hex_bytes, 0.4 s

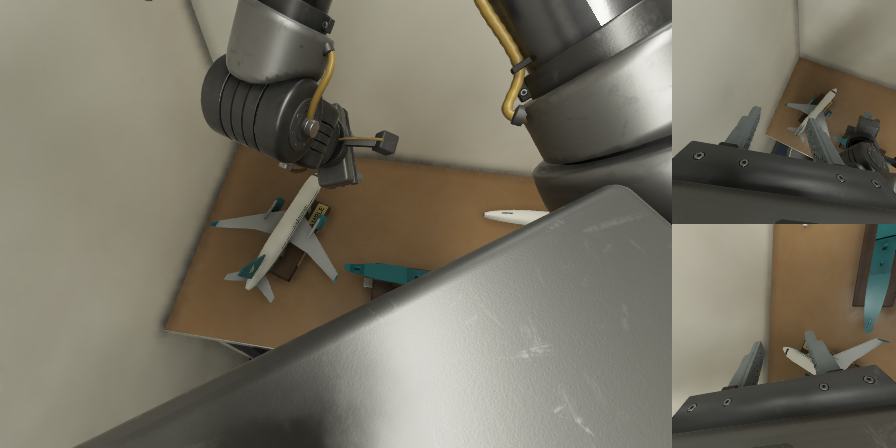R 29 427 370, 34 80 49, 15 47 -87, 56. L -203 128 319, -26 87 43, 96 26 6, 62. Base. Head -26 61. Camera 765, 0 87 49, 100 0 0

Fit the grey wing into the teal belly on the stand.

8008008008008008007D58008008008008008006FE90B7E3527800800
